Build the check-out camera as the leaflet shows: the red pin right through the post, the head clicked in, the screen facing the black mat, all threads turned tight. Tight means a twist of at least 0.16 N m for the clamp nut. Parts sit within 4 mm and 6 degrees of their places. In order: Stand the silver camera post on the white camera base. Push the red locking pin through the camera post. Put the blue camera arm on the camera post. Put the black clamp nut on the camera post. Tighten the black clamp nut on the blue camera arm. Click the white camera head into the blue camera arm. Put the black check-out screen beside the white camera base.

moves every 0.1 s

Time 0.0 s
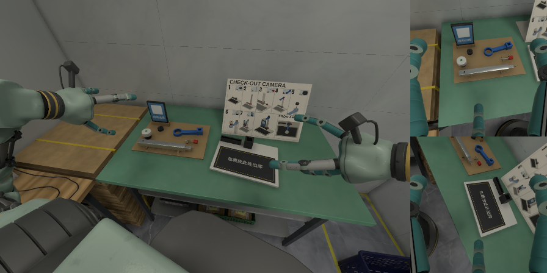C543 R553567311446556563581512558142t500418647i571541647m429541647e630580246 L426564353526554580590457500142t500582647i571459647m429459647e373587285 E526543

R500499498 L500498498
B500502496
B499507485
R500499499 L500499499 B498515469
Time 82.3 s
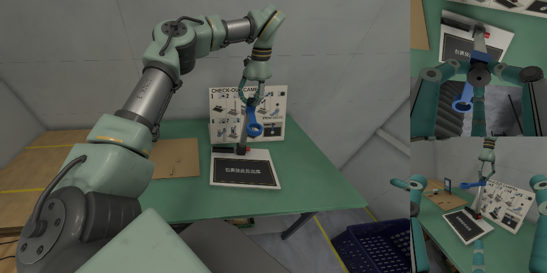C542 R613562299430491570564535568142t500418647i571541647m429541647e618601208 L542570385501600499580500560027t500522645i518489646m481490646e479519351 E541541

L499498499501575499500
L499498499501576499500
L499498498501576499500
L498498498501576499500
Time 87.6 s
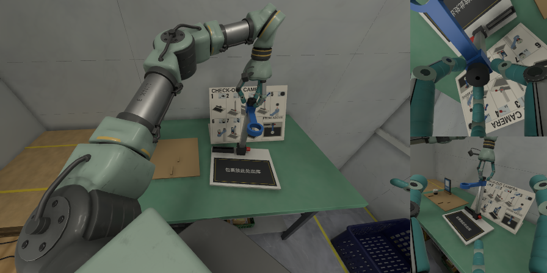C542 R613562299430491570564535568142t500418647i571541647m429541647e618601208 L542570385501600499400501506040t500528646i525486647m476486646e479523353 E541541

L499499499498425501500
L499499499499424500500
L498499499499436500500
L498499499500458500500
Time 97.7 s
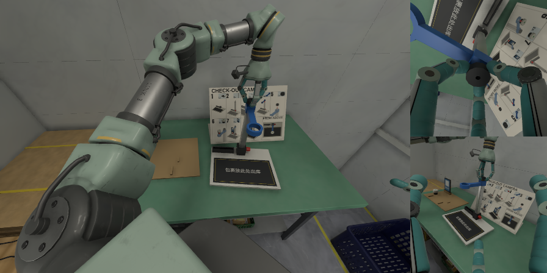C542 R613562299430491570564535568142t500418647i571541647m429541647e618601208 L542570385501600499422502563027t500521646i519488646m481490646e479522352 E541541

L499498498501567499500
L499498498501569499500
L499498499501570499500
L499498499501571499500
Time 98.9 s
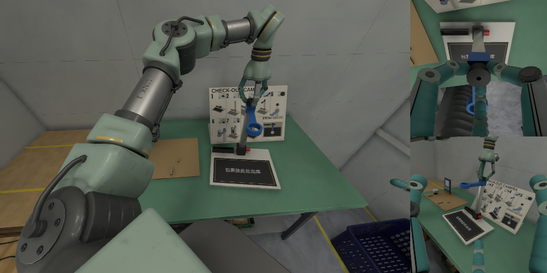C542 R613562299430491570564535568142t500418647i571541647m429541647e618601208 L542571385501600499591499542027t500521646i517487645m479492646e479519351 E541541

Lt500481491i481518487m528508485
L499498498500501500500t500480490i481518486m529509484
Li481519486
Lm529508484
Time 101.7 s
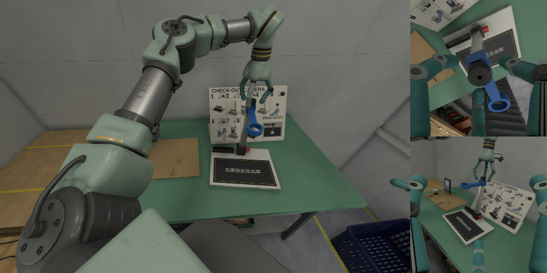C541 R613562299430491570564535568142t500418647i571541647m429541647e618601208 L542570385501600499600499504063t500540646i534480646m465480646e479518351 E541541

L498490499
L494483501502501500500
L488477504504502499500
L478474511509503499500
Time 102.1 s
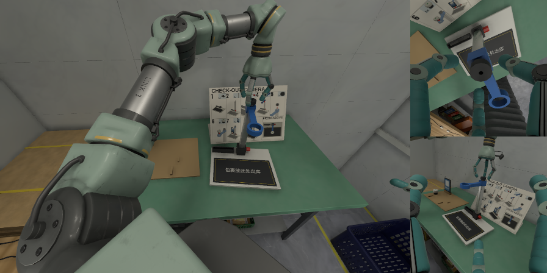C542 R613562299430491570564535568142t500418647i571541647m429541647e618601208 L541567386501600500600499504063t500540646i534480646m465480646e478516350 E541541

L467475517513505498500
L456485524518507498500
L448496528521508497500
L445511530522509497500
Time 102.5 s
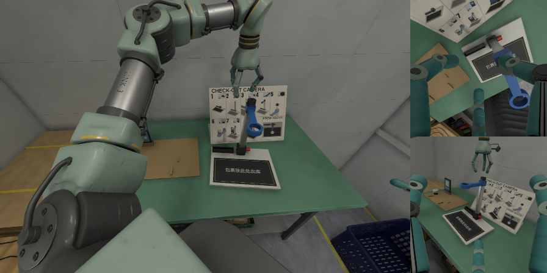C541 R613562299430491570564535568142t500418647i571541647m429541647e618601208 L529561393504598517600496497063t500540646i534480646m465480646e464512351 E541541

L446523529522509498500
L448535528521509499500
L451542527521508499500
L452547526521507500500
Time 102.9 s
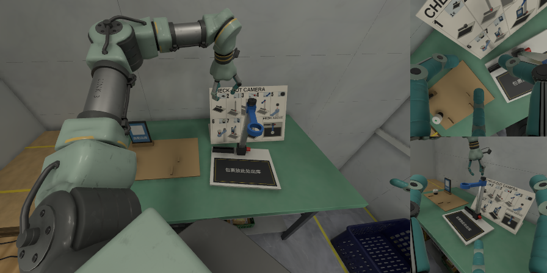C541 R614562299430491570564535568142t500418647i571541647m429541647e618601208 L513570403508592539599497486063t500540646i534480646m465480646e443520352 E541541

L453548525520507500500
L452548523519507500500
L451547520517507501500
L449543513513508502500
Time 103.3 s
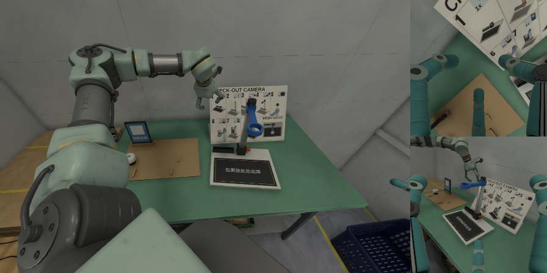C542 R614562299430491570564535568142t500418647i571541647m429541647e618601208 L498585412512582557598500479063t500540646i534480646m465480646e426532352 E541541

L447538503508508504500
L444531491501509506500
L441524480495510508500
L440520472490510509500
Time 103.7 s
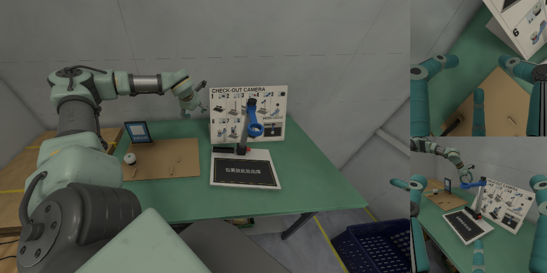C542 R617562296430491570564535568142t500418647i571541647m429541647e622601205 L485597408513579559595507470063t500540646i534480646m465480646e414543342 E541541

L439517467488511510500
L438517465486511510500
L438516464485511510500
L438516465485511509500
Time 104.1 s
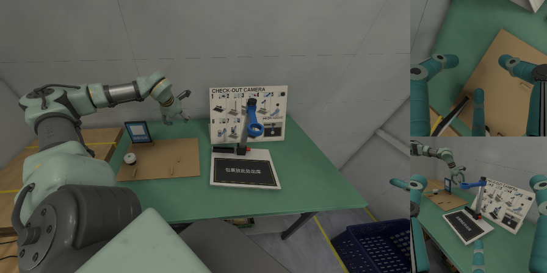C542 R617562296430491570564535568142t500418647i571541647m429541647e622601205 L465603398511588546590512457063t500540646i534480646m465480646e400552332 E541541

L438517464485511508500
L438517465485512508500
L438517464485512508500
L438516465485512508500
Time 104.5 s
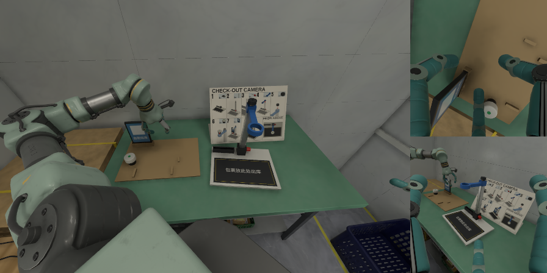C542 R617562296430491570564535568142t500418647i571541647m429541647e622601205 L446609386508595530582511445063t500540646i534480646m465480646e390561321 E541541

L438516465485512507500e480515468
L438516465484512506500e482509470
L439517466484512505500e483507470
L444520468485512505500e486501475
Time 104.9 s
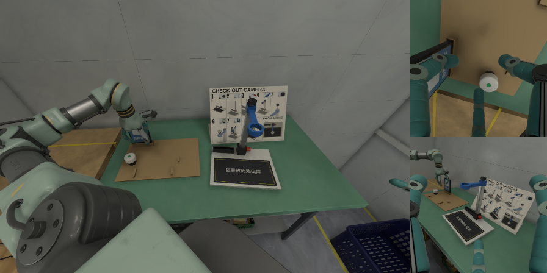C542 R617562296430491570564535568142t500418647i571541647m429541647e622601205 L426615375504599513574506433063t500540646i534480646m465480646e383565310 E541541

L451522472488510505500e489501479
L463523478491508504500
L474523484494505503500
L485520490496503502500
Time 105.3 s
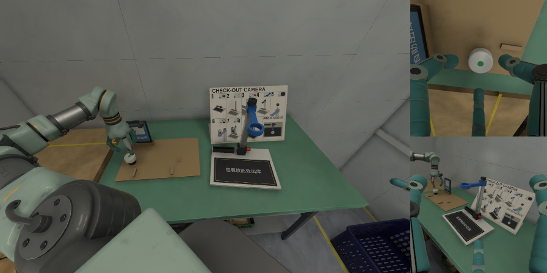C542 R617561296430491570564535568142t500418647i571541647m429541647e623601205 L413622368501600502567501426063t500540646i534480646m465480646e380565304 E541541

L493516495
hold
hold
hold
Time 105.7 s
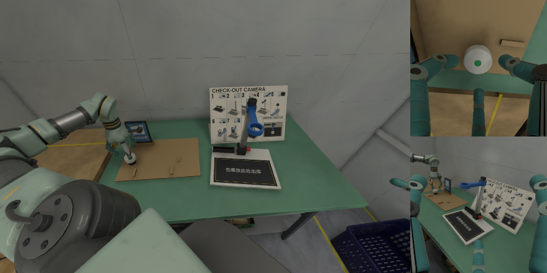C542 R617561296430491571564535568142t500418647i571541647m429541647e622601205 L411626367500600500566500425063t500540646i534480646m465480646e380566303 E541541

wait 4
L501498499
hold
hold
L501501499
L502506499
L502512500500501499500
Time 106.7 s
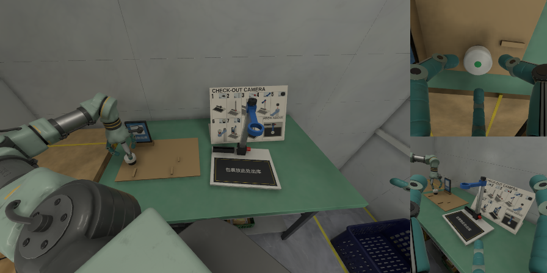C542 R617561296430491571564535568142t500418647i571541647m429541647e622601205 L411627367500600500566500425063t500540646i534480646m465480646e380566303 E541541

L502517500e503509503
L501519500
L500518499
L500514499
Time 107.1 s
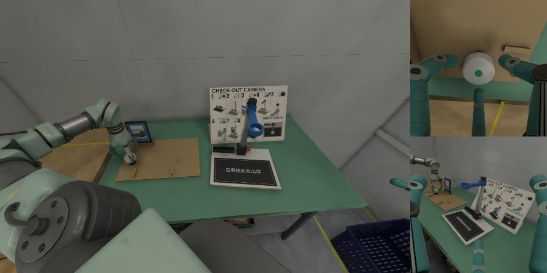C542 R617562296430491571564535568142t500418647i571541647m429541647e622601205 L412633367500600499565499424063t500540646i534480646m465480646e381568304 E541541

L500508499
L500503499
L500500499
hold
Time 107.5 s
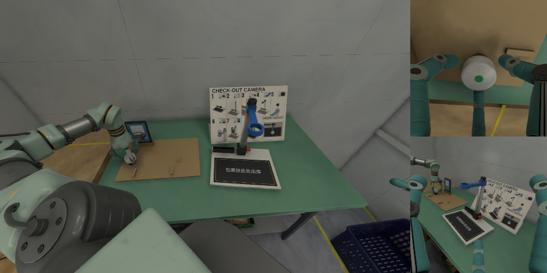C542 R617562296430491571564535568142t500418647i571541647m429541647e622601205 L412636367501600500565499424063t500540646i534480646m465480646e381569304 E541541

hold
Lt500495500i496502500m504502500
hold
hold
Lt500496500i496502500m504502500
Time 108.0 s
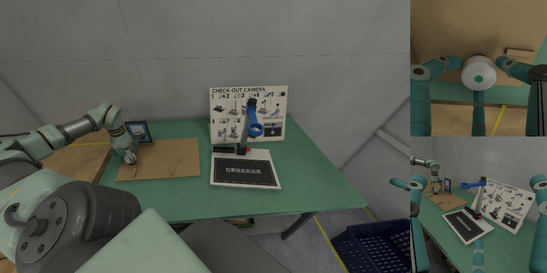C542 R617562296430491571564535568142t500418647i571541647m429541647e622601205 L412636367501600500565499424055t500535646i531482646m469482646e381569304 E541541

Lt500496500i496502500m504502500
Lt500496500
Lt500496500i496502500m504502500
Lt500501500i497502500m499500500
Lt500501500i499501500m499500500
Lt500490497i488507496m513507496
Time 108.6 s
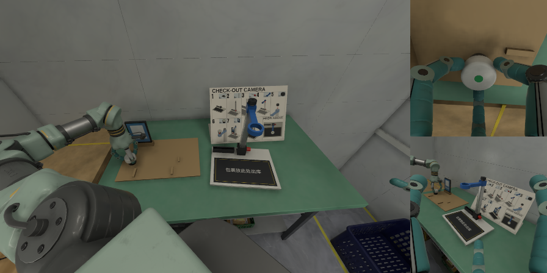C542 R617562296430491570564535568142t500418647i571541647m429541647e622601205 L412636367501600500565499424048t500532647i527484647m471483646e381569304 E541541

Lt500478492i476514488m526515488
Lt500471487i467519480m534520480
hold
hold
L500489499t500474488
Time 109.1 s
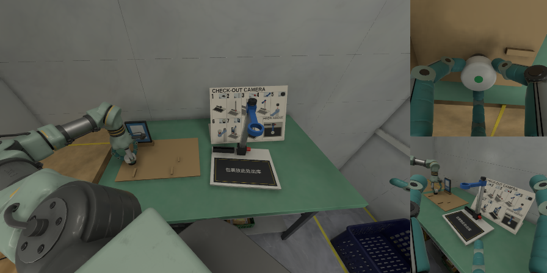C542 R617562296430491570564535568142t500418647i571541647m429541647e622601205 L412636367501600500565499424043t500529646i525486646m473484646e381569304 E541541

L500481499
L500473499
L500472498
L500478498
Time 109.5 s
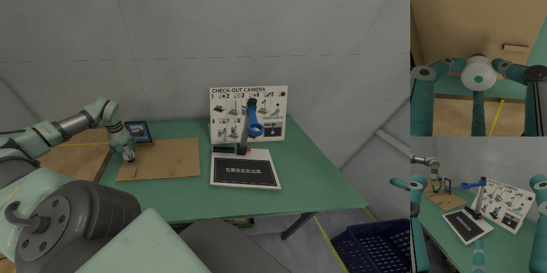C542 R617562296430491570564535568142t500418647i571541647m429541647e622601205 L412630367501600500565499424043t500529646i525486646m473484646e380567304 E541541

hold
hold
hold
hold
L505494499501499500500
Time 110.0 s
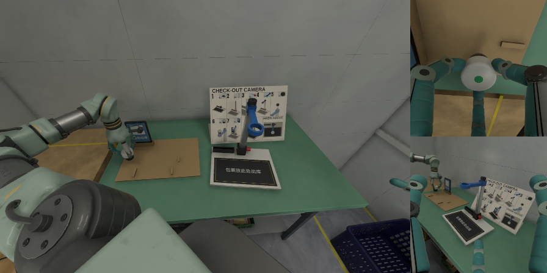C542 R617562296430491571564535568142t500418647i571541647m429541647e622601205 L412627367501600500565499424043t500529646i525486646m473484646e380566304 E541541

L510489499503497500500e501504501
L520480499505495499500
L528472499507493498500
L538463499509491497500
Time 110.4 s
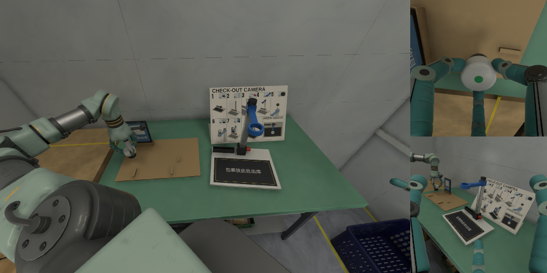C542 R617562296430491570564535568142t500418647i571541647m429541647e623601205 L416622367501600504568502427043t500529646i525486646m473484646e380566304 E541541

L545457499510489497500
L551452499512488496500e508497517
L552451499512487496500e511496522
L553450498512487496500e514493527
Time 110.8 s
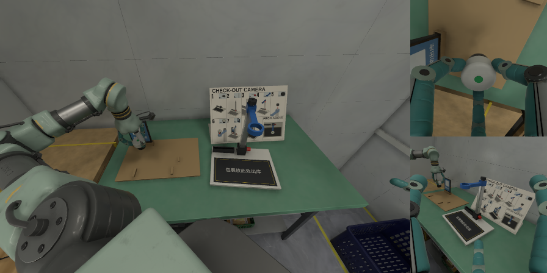C542 R617562296430491571564535568142t500418647i571541647m429541647e622601205 L431609368504599516577508437043t500529646i525486646m473484646e382565308 E541541

L553450498512487496500e516487531
L553450498512488495500e519482534
L553450498512488494500i468517481
L553450499512488493500
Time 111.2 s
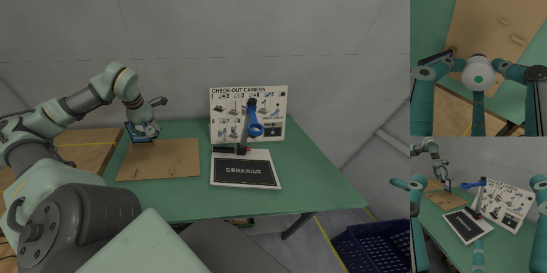C542 R617562296430491570564535568142t500418647i571541647m429541647e622601205 L448593368505595530585511449043t500529646i525486646m473484646e388561318 E541541

L553450499512488493500
L553450499512488493500
L553451498511488493500
L554453497510488493500
